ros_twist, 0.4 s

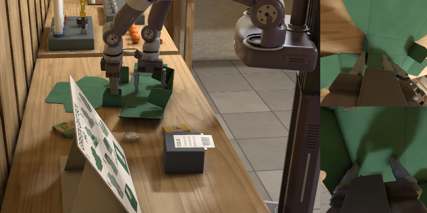R 462 -25 817, -1 14 -99, 99 10 0, 92. L 567 107 876, 3 -26 -97, 10 -96 26, 46. Base. Camera 158 1745 1568, 13 -90 -42, -99 -16 2

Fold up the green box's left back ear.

right_twist: {linear: {x: 0.000, y: 0.000, z: 0.000}, angular: {x: 0.00, y: 0.00, z: 0.00}}
right_gripper: {position: 0.092}
left_twist: {linear: {x: 0.007, y: -0.059, z: -0.046}, angular: {x: -0.27, y: -0.03, z: 0.00}}
left_gripper: {position: 0.030}
cmd_vel: {linear: {x: 0.000, y: 0.000}, angular: {z: 0.000}}
